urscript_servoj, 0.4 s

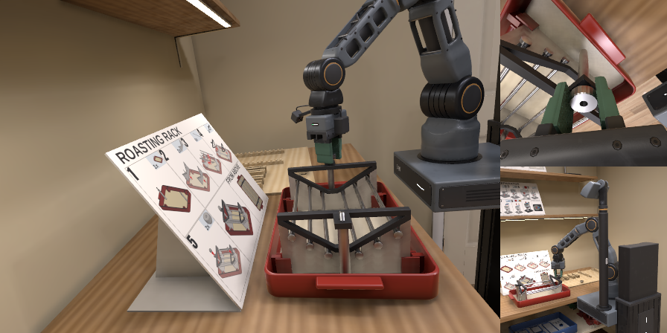R joints -29 15 112 0 52 66, 416 198 131, 0 0 -100, -61 -80 0, 29. Torso joints 519. Base. Camera 486 909 332, 17 -95 -28, -98 -13 -14
servoj([-0.5062, 0.2703, 1.9558, 0.0005, 0.9152, 1.1559])
rq_move(176)
set_torso([0.519])
set_base([0.000, 0.000, 0.0000])

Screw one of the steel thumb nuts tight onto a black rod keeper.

servoj([-0.5065, 0.2705, 1.9560, 0.0002, 0.9147, 2.0812])
rq_move(255)
set_base([0.000, 0.000, 0.0002])
